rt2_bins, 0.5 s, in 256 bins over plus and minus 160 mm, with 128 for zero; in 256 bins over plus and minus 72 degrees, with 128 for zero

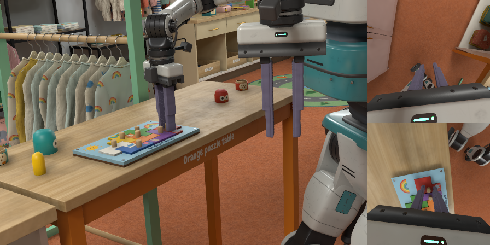R 452 -219 32, 0 0 -100, -33 94 0, 26. L 369 362 173, 0 0 -100, 91 -42 0, 29. Camera 692 1131 430, -20 -94 -28, -97 23 -7

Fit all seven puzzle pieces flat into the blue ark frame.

0 128 128 138 128 128 128 197 128 128 128 128 128 128 196
